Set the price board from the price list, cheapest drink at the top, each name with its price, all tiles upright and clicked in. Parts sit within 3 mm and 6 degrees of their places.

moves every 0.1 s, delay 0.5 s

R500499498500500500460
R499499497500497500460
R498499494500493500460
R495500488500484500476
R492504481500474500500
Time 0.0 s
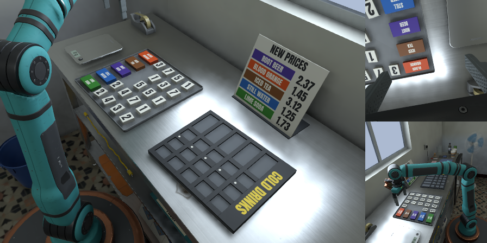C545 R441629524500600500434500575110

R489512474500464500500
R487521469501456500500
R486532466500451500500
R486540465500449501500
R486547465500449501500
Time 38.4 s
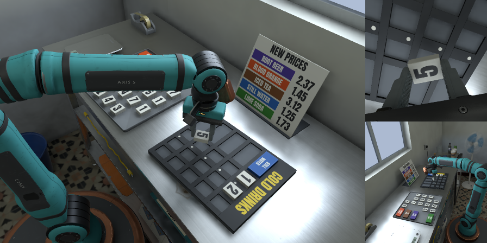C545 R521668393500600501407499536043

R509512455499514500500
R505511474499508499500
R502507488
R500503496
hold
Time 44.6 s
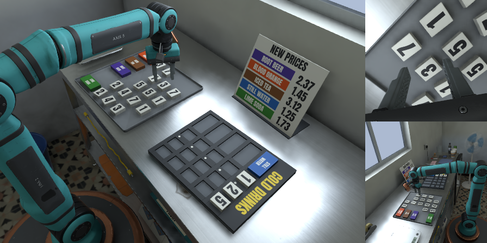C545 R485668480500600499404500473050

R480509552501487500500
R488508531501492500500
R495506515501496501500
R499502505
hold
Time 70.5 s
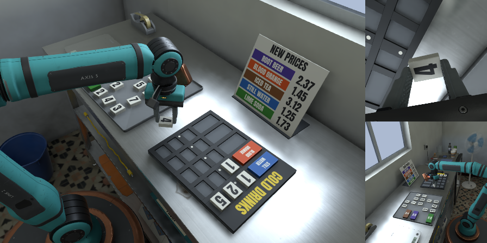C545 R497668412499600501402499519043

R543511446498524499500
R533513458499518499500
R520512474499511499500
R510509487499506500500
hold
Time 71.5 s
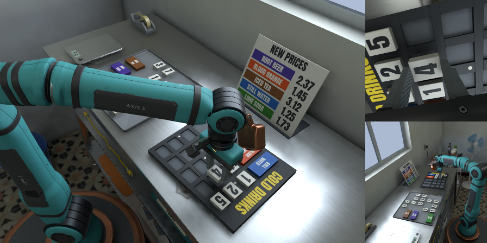C545 R529674372499600500432500574043

R498503500
R499506501
R499508501
R499509500
R498512500
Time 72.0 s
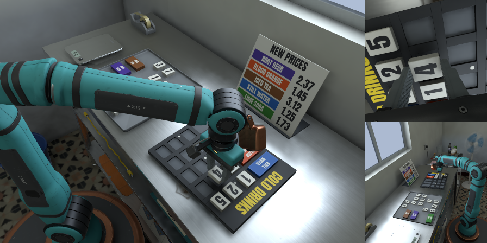C545 R530674372500600500432500574043

R499514500
R499515500
R499518500
R499519500
R499517500
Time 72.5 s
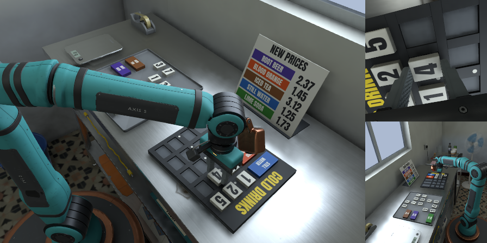C545 R529678372500600500432500574043

R499507500
R499499500
R499497500
hold
hold
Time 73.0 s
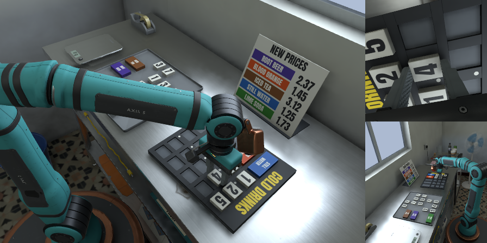C545 R529678372501600500432501574043

R499499500500500500500
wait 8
R499499500500500500510
R499499500500500500507
hold
hold
R498496500
R498490500500500501500
R498483501
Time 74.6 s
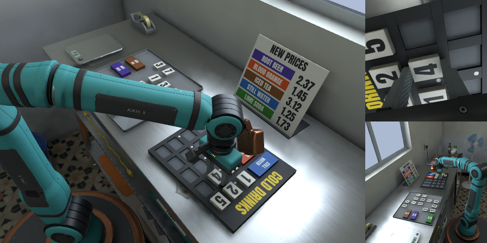C545 R530678372501600500432501574052

R497477503500499501500
R493475510500495500500
R485479523500489500500
R476485538500482500500
R467492555501475500500
R460495566501469500500
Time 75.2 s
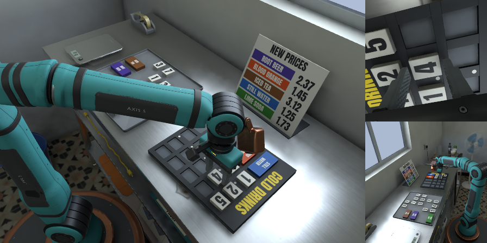C545 R529675372500600500432500574050

R456498573501466500500
R454499575501464500500
R454500575501464500500
R453499576501464501500
R454499576501464501500
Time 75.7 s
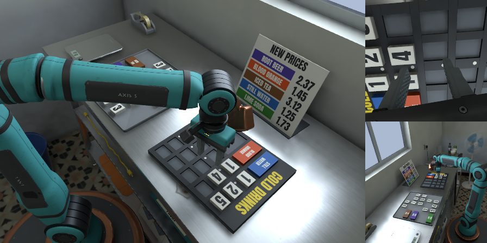C545 R521668387500600499417500556050

R454499576501464501500
R454500576501464501500
R454501575501465501500
R455503574501465501500
R458505569502468501500
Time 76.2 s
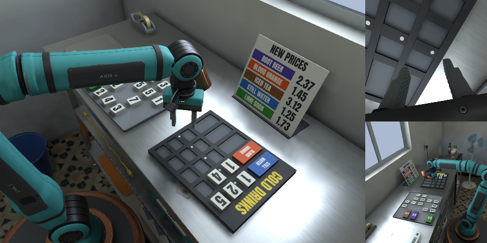C545 R502668419500600499400500505050

R464508558502473501500
R472509544501479501500
R483508527501487501500
R491506514501493500500
hold
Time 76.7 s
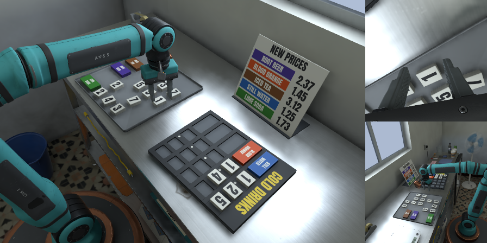C545 R483668452500600499412500453050

hold
hold
R499508500500500501507
R499516500
R499521499
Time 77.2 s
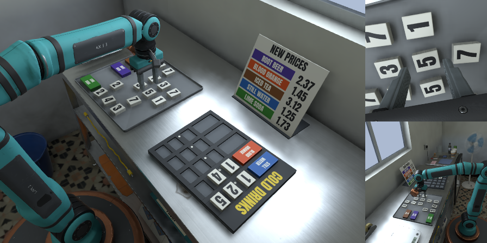C545 R474672467500600499426500433050

R499520499
R499515499
R499509499
R499504499
hold
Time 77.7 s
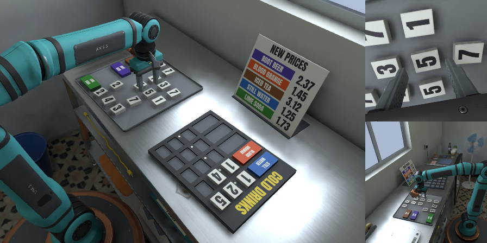C545 R474676468499600500426499433057

hold
hold
R500499499500500499460
R500499499500500499460
R499499499500500500460
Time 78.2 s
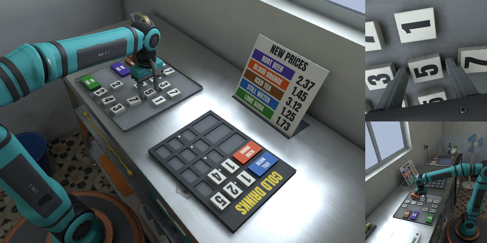C545 R473681468499600500426499433057

R499499500501500500490
R499494500501500500490
R500486499500500500490
R501477497
R502470494500502500500
R506469484500506500500
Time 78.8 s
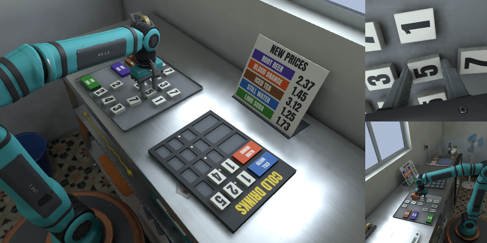C545 R473681468500600500426499433043

R513474470500513500500
R522483452500521500500
R529491436500528500500
R533496426499532499500
R534499422499533499500
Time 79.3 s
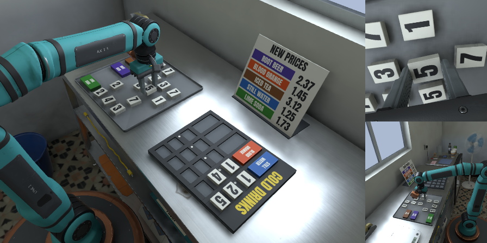C545 R474673467500600500425500434043

R534500423499533499500
R534500424499532499500
R534499424498532499500
R534499424498533500500
R535500423498533500500
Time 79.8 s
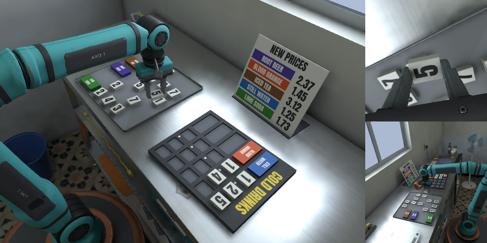C545 R485668443499600501407499465043

R535500422499533500500
R535501421499533499500
R535503421498534499500
R535506422498534499500
R531510431498529500500
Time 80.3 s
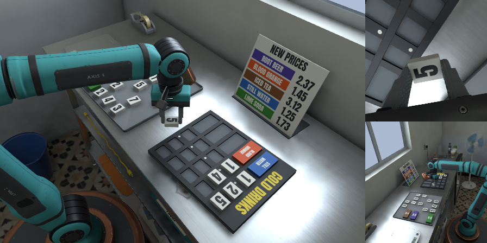C545 R499668410499600501401499513043

R525512443499524500500
R516512462499516500500
R509510479
R503506491499503499500
R500502497499501499500
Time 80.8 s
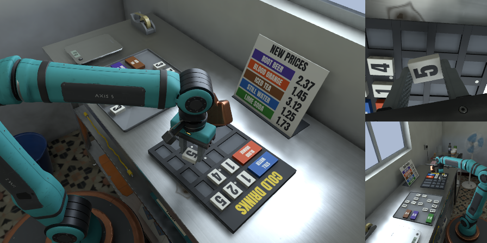C545 R515669377500600501420499560043

R499500499
hold
hold
hold
hold
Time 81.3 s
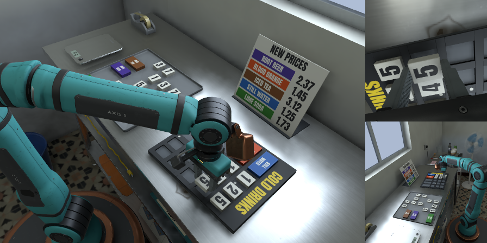C545 R521674364500600500432499573043

R499499501
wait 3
R498504500
R498509500
R498512500
R498511500
R498512500
R499513500
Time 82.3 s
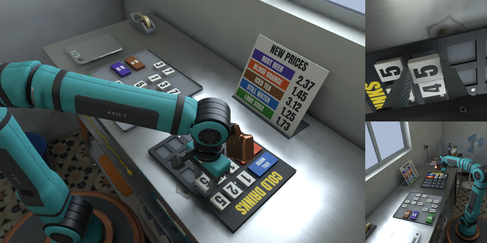C545 R521674364500600500432500574043

R499514500
R499515500
R498516500
R498515500
R499507500
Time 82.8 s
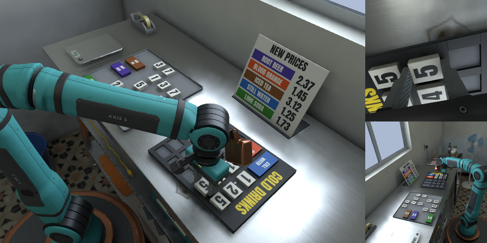C545 R520679364500600500432500574043

R499499500
R498497500
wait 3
R498497500500500500510
R498497500500500500507
hold
hold
